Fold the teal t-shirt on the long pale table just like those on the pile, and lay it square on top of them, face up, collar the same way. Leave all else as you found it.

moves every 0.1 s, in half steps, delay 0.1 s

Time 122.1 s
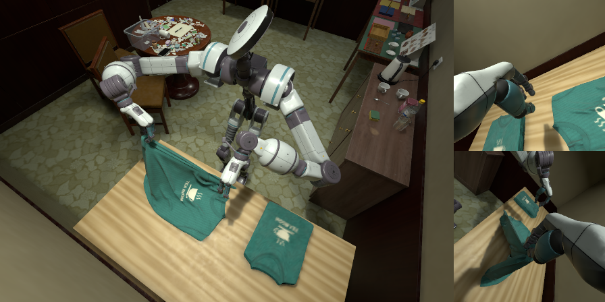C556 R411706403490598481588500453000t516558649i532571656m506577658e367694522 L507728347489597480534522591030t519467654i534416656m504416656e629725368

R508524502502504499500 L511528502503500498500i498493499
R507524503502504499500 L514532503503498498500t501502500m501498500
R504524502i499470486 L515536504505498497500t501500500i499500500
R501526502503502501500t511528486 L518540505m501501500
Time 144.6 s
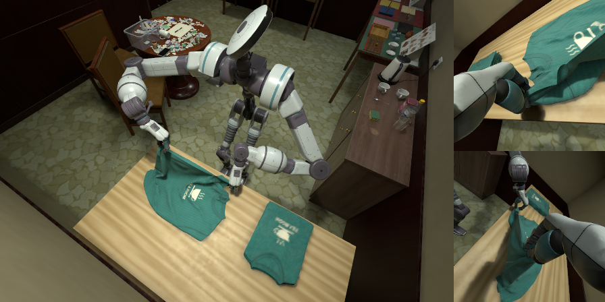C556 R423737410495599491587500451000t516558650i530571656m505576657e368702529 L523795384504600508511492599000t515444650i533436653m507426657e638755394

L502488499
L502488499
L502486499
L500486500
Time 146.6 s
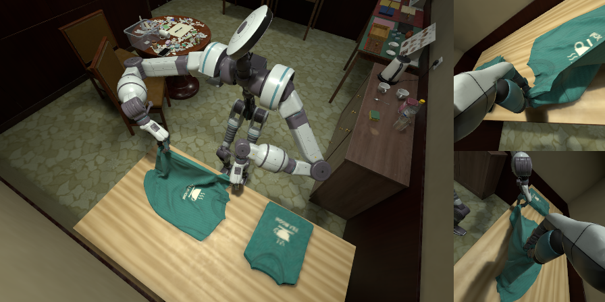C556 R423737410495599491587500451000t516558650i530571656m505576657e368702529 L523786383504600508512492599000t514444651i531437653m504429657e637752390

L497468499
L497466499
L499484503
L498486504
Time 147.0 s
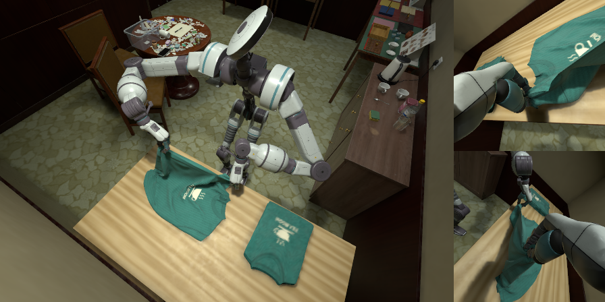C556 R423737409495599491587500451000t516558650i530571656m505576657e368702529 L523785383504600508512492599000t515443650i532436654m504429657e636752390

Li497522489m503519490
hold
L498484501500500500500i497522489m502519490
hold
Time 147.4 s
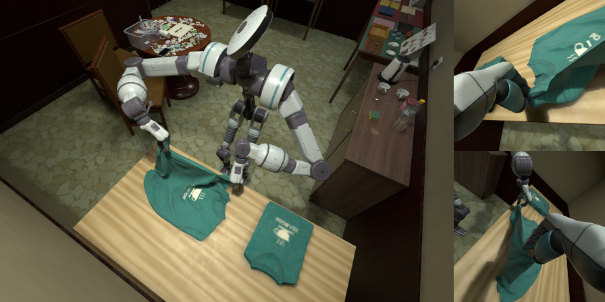C556 R423737410495599491587500451000t516558650i530571656m505576657e368702529 L523785383504600508512492599000t513443650i529436654m507428657e636752390

hold
hold
hold
R499498503
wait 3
L497482502
L497478502
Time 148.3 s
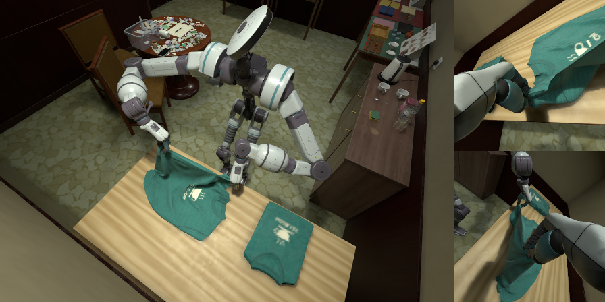C556 R423737410495599491587500451000t516558650i530571656m505576657e368702529 L523785383504600508512492599000t514443650i531436654m506428657e636752390

L498476501
L498474501
L498472501
L498470501
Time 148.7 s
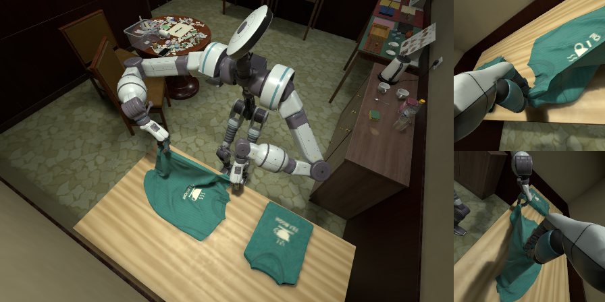C556 R423737410495599491587500451000t516558650i530571656m505576657e368702529 L523785383504600508512491599000t514443650i531436654m506428657e636752390

L497468499
L496466501
L496464501
L496464501
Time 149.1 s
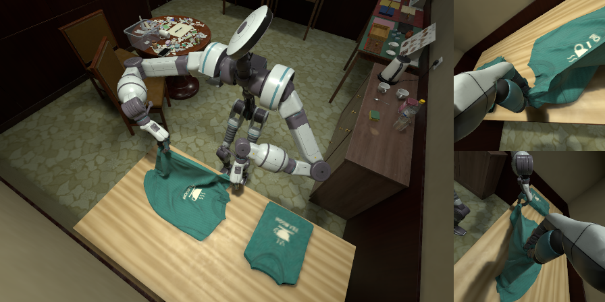C556 R423737409495599491587500451000t516558650i530571656m505576657e368702529 L523784383504600508512491599000t513443650i531437654m506428658e636752390

hold
L497468499
hold
hold
hold
L496470501
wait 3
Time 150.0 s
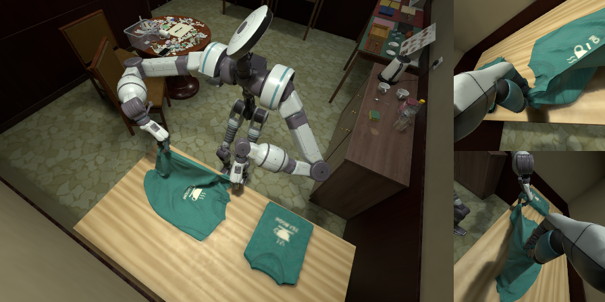C556 R423737409495599491587500451000t516558650i530571656m505576657e368702529 L523783383504600509512491599000t513443650i531437653m506428658e635752390

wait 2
R499496506e503512498 Le491514508
R499494506e502520496 L496466501e488526518
R499494506e507522495 L496464501e485532525
R499490506e504516495 L496462501e486526522
R501490504e505514494 L496462501e486520515
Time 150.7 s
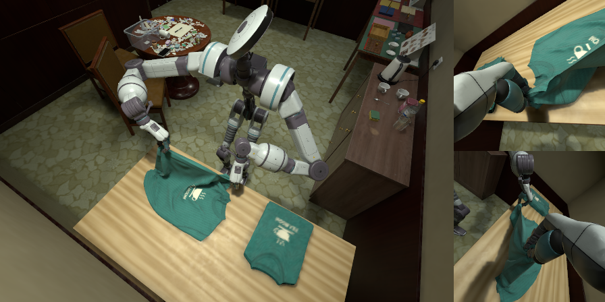C556 R423736409495599491587500451000t516558650i530571656m505576657e369705529 L523783383504600509512491599000t513443650i531437653m506428658e635756394

R499490506e504512495 L496460501e484518516
R499490506e507510495 L497458499t512469484m501521489e484516516
R499488506e507510495 L496454501e483514514
R499486506e507508495 L497454502e483514514
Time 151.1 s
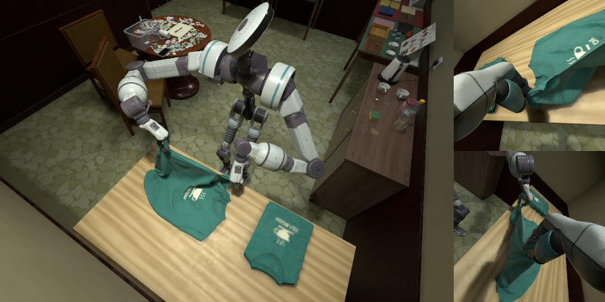C556 R423734409495599491587500451000t516558650i530571656m505576657e370708528 L523781383504600509512490599000t513443650i531437654m505427658e634760399

R499488506e507508495 L497458502e482514517
R498488504e507506495 L498458501i497522489e481514515
R499488506e507504495 L498456501e480512514
R499488506e506504498 L497458502t514469485e480512514
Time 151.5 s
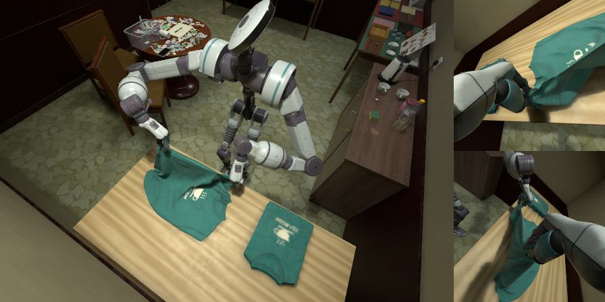C556 R423732409495599491587500451000t515558650i530571656m505576657e371709527 L523779383504600509512491599000t512442650i531437654m503428658e632763405

R499488506e508504497 L497458502e480512514
R497488507e505506497 L497456502e480512514
R497492507e505506497 L498456501m504522488e479512512
R499492506e504506495 L497462502t514469484i496523488e480514514
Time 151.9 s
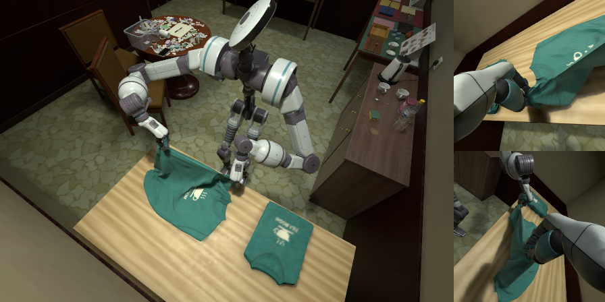C556 R423730409495599491587500451000t515558650i530571656m505576657e373711526 L523776383503600509512491599000t512441650i532437654m503428658e630765410

R499492506e505508497 L497462502i496524488m504522489e479516512
Re505508497 Le480514514
L498462504e476518511
Re504510495 Le477520516
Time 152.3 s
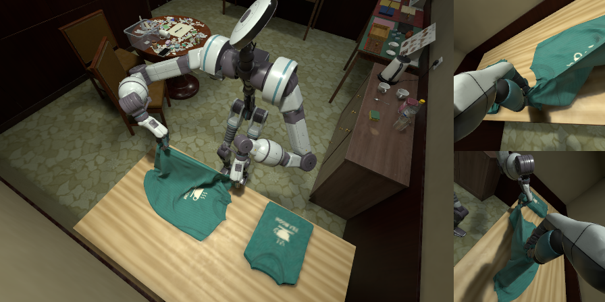C556 R423729409495599491587500451000t515558650i530571656m505576657e374712525 L523776382504600509512491599000t512441650i532436655m505428659e628768415

L498464504e480516509
Le488508496
Lt513469484
hold
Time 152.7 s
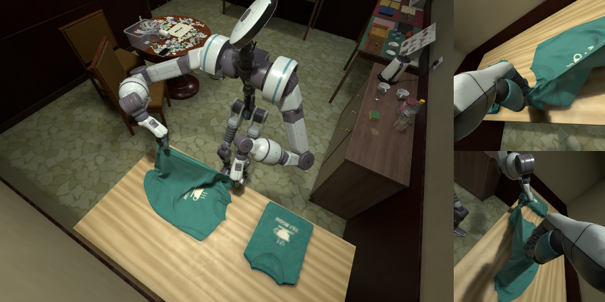C556 R423729410495599491587500451000t515558650i530571656m505576657e375714525 L522775383503600509512491599000t513441650i532436654m505428659e626770419

hold
hold
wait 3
Lt513468484
hold
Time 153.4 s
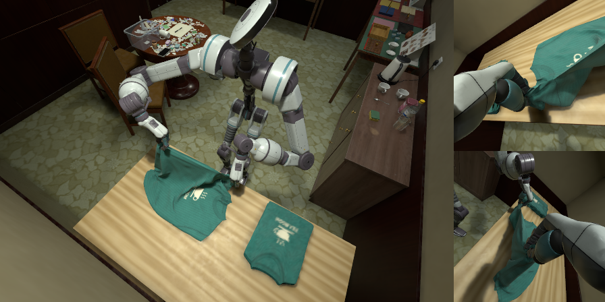C556 R423729409495599491587500451000t515558650i530571656m505576657e375714525 L523775383504600508512491599000t513441650i532437654m505427659e626770419

hold
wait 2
Li496525488
Lm502524487
hold
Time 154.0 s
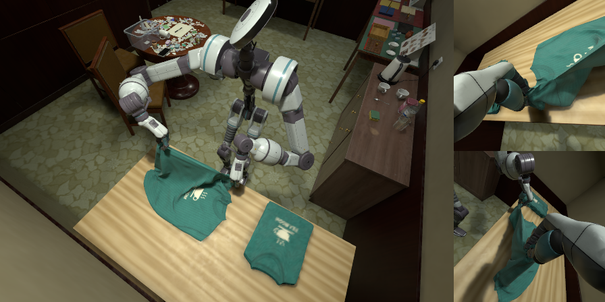C556 R423729409495599491587500451000t515558650i530571656m505576657e375714525 L523775383504600508512491599000t513442650i532437654m505427659e626770419

hold
L491482504497498499500
L483496507496498501500
L478504507494496499500m495523488
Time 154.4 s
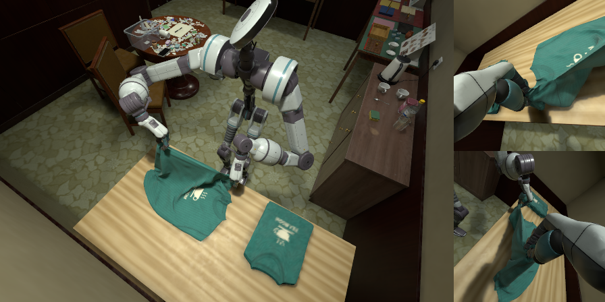C556 R423729409495599491587500451000t515558650i530571656m505576657e375714525 L522775383504600508512492599000t513442651i532437655m512428659e626770419

L477510509493496500500
L476516507
L476520507496498501500
L477520506496498501500
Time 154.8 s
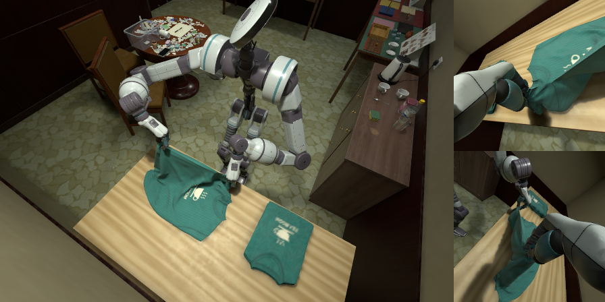C556 R423729410495599491587500451000t515558650i530571656m505576657e375714525 L517780384503600505509495599000t510442650i531441653m507428658e622773420

L477522506496496501500
L476524507497496502500
L475524505497496502500
L472524505497498502500
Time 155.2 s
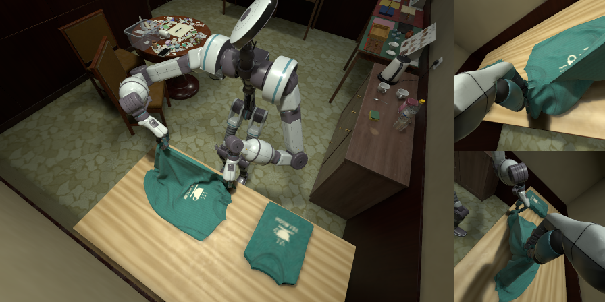C556 R423730410495599491587500451000t515558650i530571656m505576657e375714525 L513784384503600502507497600000t510442650i531442653m507428658e619775423

L469524504497496502500
L469522504497496502500
L473518504
L479512502497498502500
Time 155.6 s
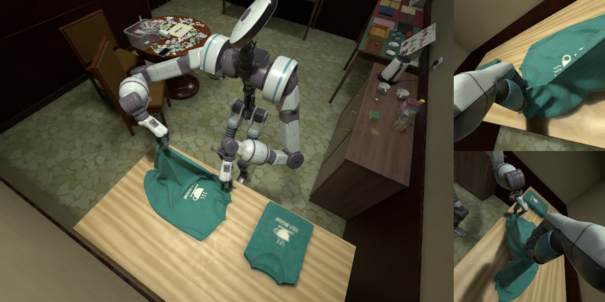C556 R423729410495599491587500451000t515558650i530571656m505576657e375714525 L507790385502600501504499600000t510442650i531442653m506428658e614778425

L484524501497496502500i498518490
L488520501t514483492i498506495m500511492
Lt512514502i499477503m499491496
Lt513531504i500467503m500474499
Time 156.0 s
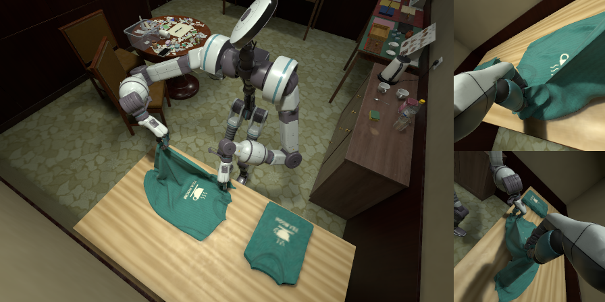C556 R423729410495599491587500451000t515558650i530571656m505576657e375714525 L505794385502600499502501600000t509442649i529441652m506427657e612779427

Lt513539504i500468502m501478498
L498498501t507537501i500476499m501483499
Lt505527498i500490499m500496498
Lt503518498i500496500
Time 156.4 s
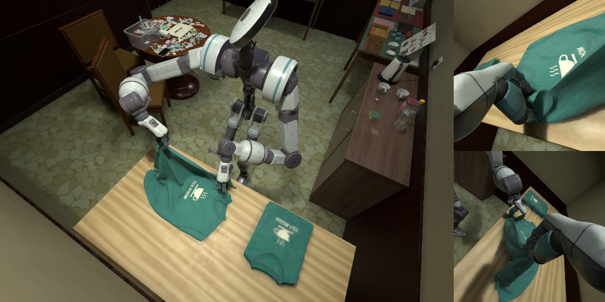C556 R423729410495599491587500451000t515558650i530571656m505576657e375714525 L504794386501600499502501600058t523482653i529405654m506403655e612779427

Lt500505499
Lt497488501i500504500m500501500
Lt498471499i500512499m500506499
Lt498499501i501500500m500501500
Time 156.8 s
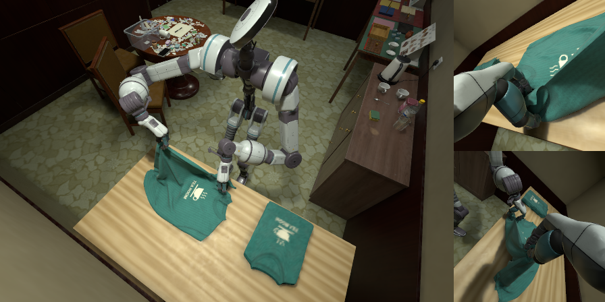C556 R423729410495599491587500451000t515558650i530571656m505576657e375714525 L504794386501600499502501600061t523486652i529405654m506404654e612779427

Lt499505501
Lt499508501i500493501m500497501
Lt500494500i500503500m500501500
Lt501481498i499512498m500505499
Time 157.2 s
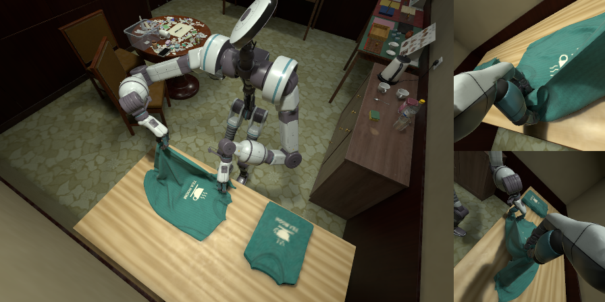C556 R423729410495599491587500451000t515558650i530571656m505576657e375714525 L504794386501600499502501600059t522484653i530404655m506404654e612779427

Lt501478497i500515498m500507499
Lt500487498i500509499m500506499
Lt500497500m500504500
L500498500t499503501m500503500
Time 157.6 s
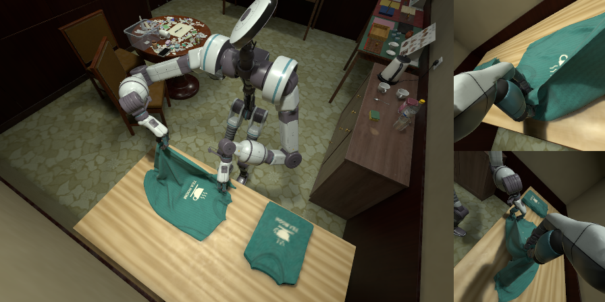C556 R423729410495599491587500451000t515558650i530571656m505576657e375714525 L504794386501600499502501600028t522463651i530418653m506411653e612779427

Lt499504501i500500501
Lm500502501
Lt500503501
hold
Lm500501500
L500498500m500501500
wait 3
L500498500
L500496500
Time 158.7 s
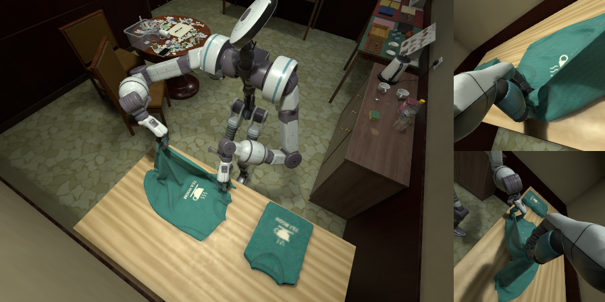C556 R423729410495599491587500451000t515558650i530571656m505576657e375714525 L504794386501600499502501600032t522469653i530418654m506415654e612779427

L500492500e499500491
L500488500500498500500e495500489
L502482499t500501500
L501474497500498500500
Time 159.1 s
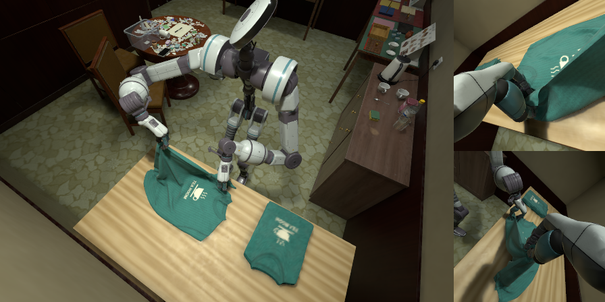C556 R423729410495599491587500451000t515558650i530571656m505576657e375714525 L504792386501600499501501600032t522469653i530418654m506415654e612779426

L502474499500498500500t500503500i500494500m500496500
L502474499500498500500t500506500i500490500m500493500
L504480499500496500500t500509500i500488500m500490500
L505486497t500508500i500491500m500492500
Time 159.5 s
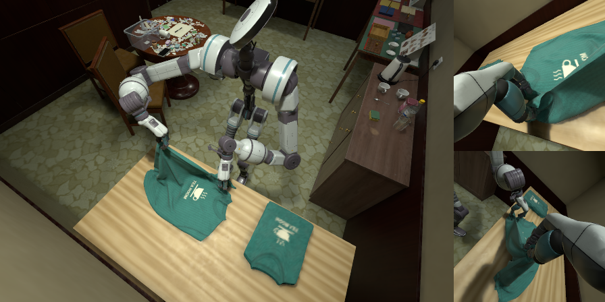C556 R423729410495599491587500451000t515558650i530571656m505576657e375714525 L505787385501600499500501600043t521474653i530411654m506410654e610779425

L507494495
L510496493500498500500
L518500490
L523500487
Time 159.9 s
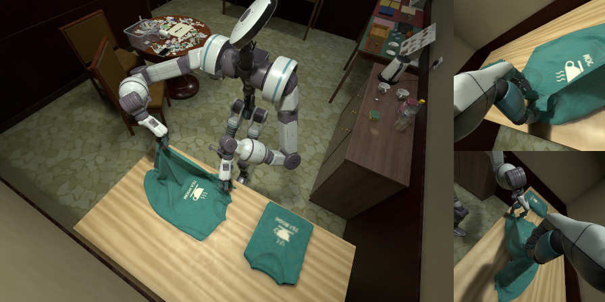C556 R423729410495599491587500451000t515558650i530571656m505576657e375714525 L506786384500600499498501600055t521480653i530404654m506404654e610779424

L529502485500498500500
L532502483e533488495
L537502480e540484495
L539502476499498498500e543482495
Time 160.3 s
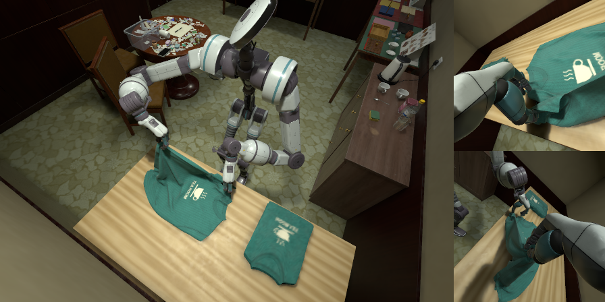C556 R423729410495599491587500451000t515558650i530571656m505576657e375714525 L512786381500600499497501600055t521480653i530404654m506404654e615778424

L545504474
L547506473500498500500
L550508473
L544506475
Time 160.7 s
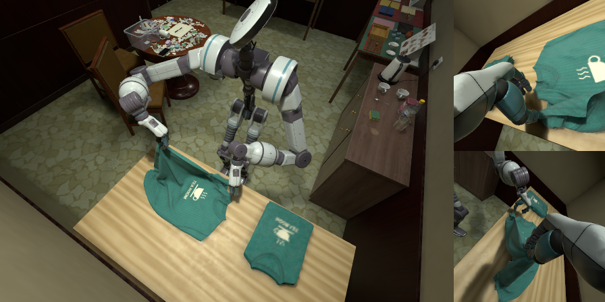C556 R423729410495599491587500451000t515558650i530571656m505576657e375714525 L521787376501600499496501600055t521480653i530404654m506404654e625774424

L529506483
hold
hold
hold
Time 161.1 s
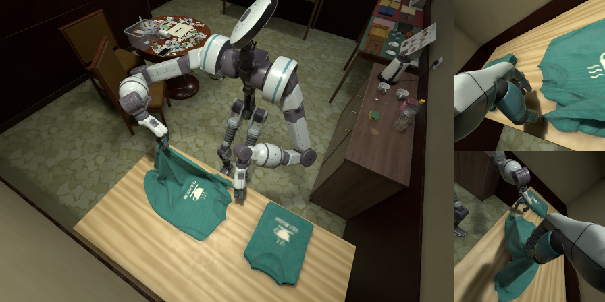C556 R423729410495599491587500451000t515558650i530571656m505576657e375714525 L526788373501600499496501600056t521480653i530404654m506404654e631771425

hold
L506496501502504499500
L512494499502508499500
L518492498502514499500
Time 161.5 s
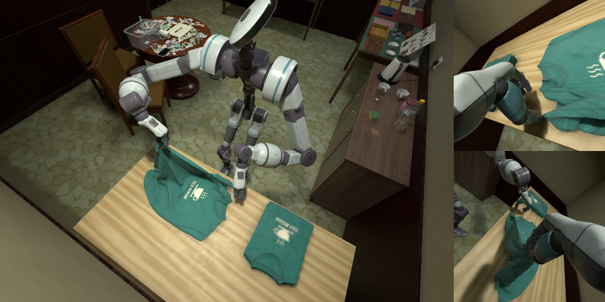C556 R423729410495599491587500451000t515558650i530571656m505576657e375714525 L527788373501600500497500600056t521480653i530404654m506404654e632771425

L523492499504520499500
L530490499504528499500e566452484
L536490500506532498500e578440483
L539490500506534498500e582430485
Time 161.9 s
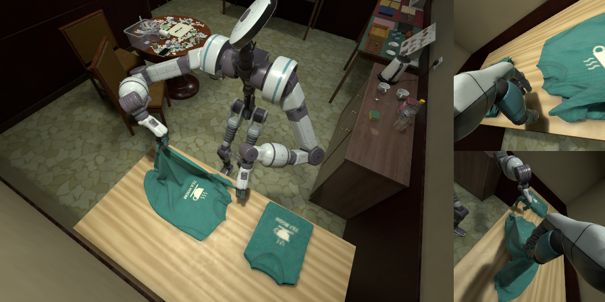C556 R423729410495599491587500451000t515558650i530571656m505576657e375714525 L531786373502600501513498599056t521480653i530404654m506404654e641765423

L540488502506536498500
L539492505506538498500
L539494507507538500500
L537496509507538500500
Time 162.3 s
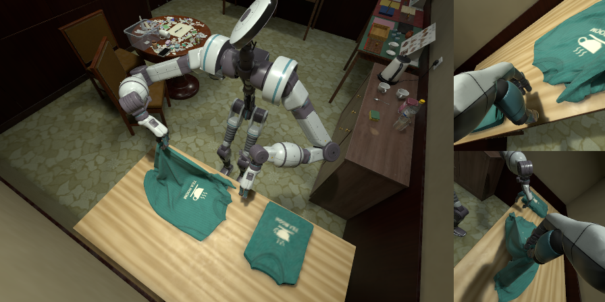C556 R423729410495599491587500451000t515558650i530571656m505576657e375714525 L539784374505600504537494593056t521480653i530404654m506404654e656750421

L537496509509538499500
L537498511508538497500
L535498512506538498500
L532500515507536500500
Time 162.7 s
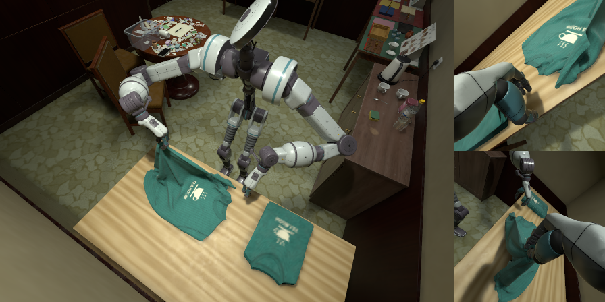C556 R423729410495599491587500451000t515558650i530571656m505576657e375714525 L547784376509599507560489579056t521480653i530404654m506404654e670732418

L531500517507536500500
L532502519502532503500
L535506522498526508500e540350477
L535512527495520511500e527326462
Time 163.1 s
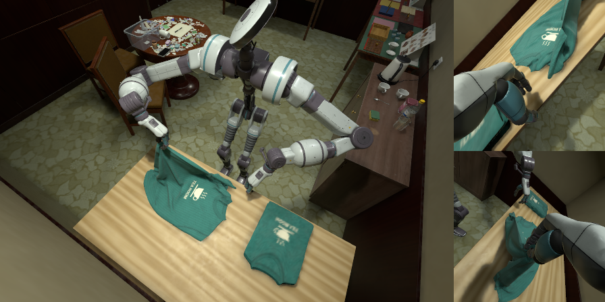C556 R423729410495599491587500451000t515558650i530571656m505576657e375714525 L553784379509599507577489563056t521480653i530404654m506404654e679712416

L534514528495518511500e505312443
L531522532496520512500e480322436
L533524534495522513500
L537532540496522512500
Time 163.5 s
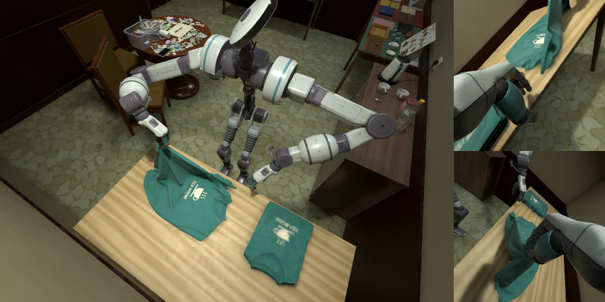C556 R423729410495599491587500451000t515558650i530571656m505576657e375714525 L559786384503600502584496554056t521480653i530404654m506404654e681678406

L539534539495522513500
L536536536495522513500
L531538532495522513500
L524538525495520513500
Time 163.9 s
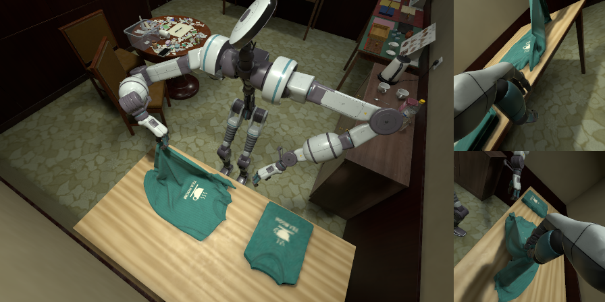C556 R423729410495599491587500451000t515558650i530571656m505576657e375714525 L566794392493600498592507539056t521480653i530404654m506404654e679665404

L516536516495516513500
L511534509495514511500
L509530506495508511500
L506528505496502512500
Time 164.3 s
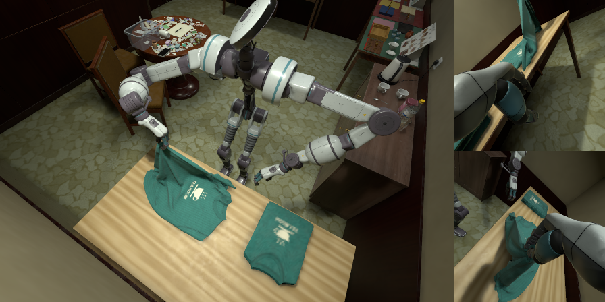C556 R423729410495599491587500451000t515558650i530571656m505576657e375714525 L568801395484599495595516528056t521480653i530404654m506404654e682670408

L505526504497500514500
L505528504496500515500
L505534504494500516500
L505540507495500518500
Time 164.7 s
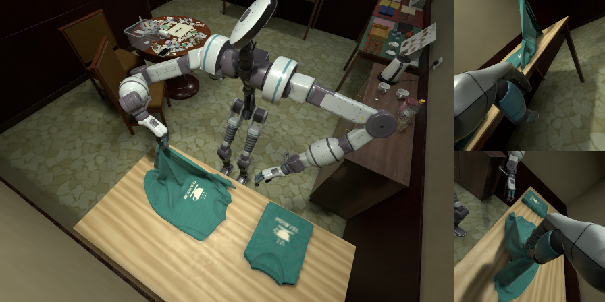C556 R423729410495599491587500451000t515558650i530571656m505576657e375714525 L569806396475596492593526527056t521480653i530404654m506404654e683675409

L503548508495502521500
L503554508494502523500
L503560508494500523500
L503562508494500523500
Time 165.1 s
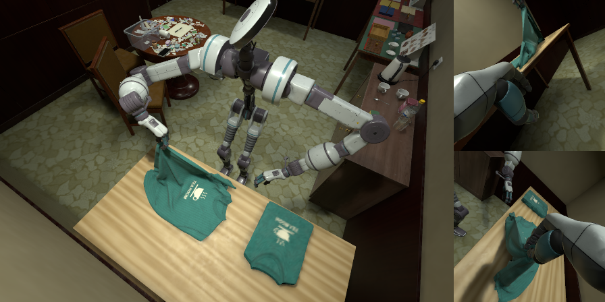C556 R423729410495599491587500451000t515558650i530571656m505576657e375714525 L569816397461591489588541525056t521480653i530404654m506404654e683685410

L499564506493500522500
L498566508493500522500e482584505
L498568508493500522500
L496564505495500521500
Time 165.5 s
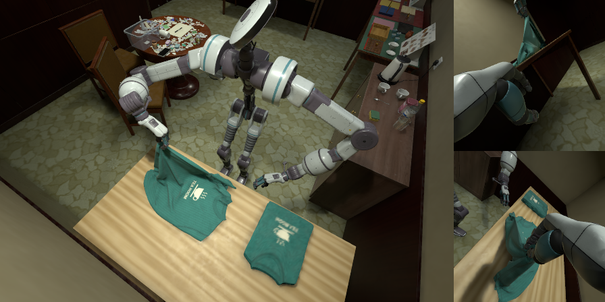C556 R423729410495599491587500451000t515558650i530571656m505576657e375714525 L569828398447583485580555523056t521480653i530404654m506404654e680701411

L495558506495500518500
L495548506495500513500
L496536505497500509500
L498526504497498507500
